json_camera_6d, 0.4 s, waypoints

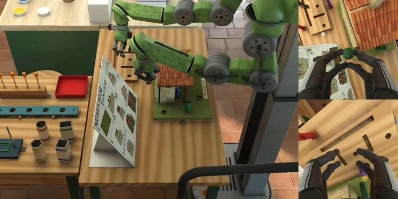R -134 -252 2058, 0 70 72, 50 -62 61, 42, tips 18 -29 147, 18 29 147, -18 29 147, -18 -28 146. L -8 -105 1732, 10 43 90, 94 25 -22, 20, tips 19 18 146, 18 -18 146, -18 -6 142, -18 6 142. Base. Camera 1383, 1 -70 -71
{"right": {"position": [-0.134, -0.252, 2.058], "rotation": [-0.867, -0.360, 0.345, 0.498, -0.619, 0.606], "gripper": 0.042, "thumb": [0.018, -0.029, 0.147], "index": [0.018, 0.029, 0.147], "middle": [-0.018, 0.029, 0.147], "ring": [-0.018, -0.028, 0.146]}, "left": {"position": [-0.008, -0.105, 1.732], "rotation": [0.321, -0.869, 0.376, 0.942, 0.251, -0.224], "gripper": 0.020, "thumb": [0.019, 0.018, 0.146], "index": [0.018, -0.018, 0.146], "middle": [-0.018, -0.006, 0.142], "ring": [-0.018, 0.006, 0.142]}, "base": [0.000, 0.000, 0.000]}

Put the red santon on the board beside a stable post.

{"right": {"position": [-0.133, -0.252, 2.056], "rotation": [-0.866, -0.363, 0.343, 0.500, -0.620, 0.605], "gripper": 0.041, "thumb": [0.018, -0.029, 0.147], "index": [0.018, 0.029, 0.147], "middle": [-0.018, 0.028, 0.147], "ring": [-0.018, -0.029, 0.146]}, "left": {"position": [0.046, -0.086, 1.695], "rotation": [0.326, -0.868, 0.375, 0.940, 0.255, -0.228], "gripper": 0.005, "thumb": [0.019, 0.003, 0.141], "index": [0.018, 0.002, 0.138], "middle": [-0.018, 0.002, 0.139], "ring": [-0.018, -0.002, 0.138]}, "base": [0.000, 0.001, 0.001]}
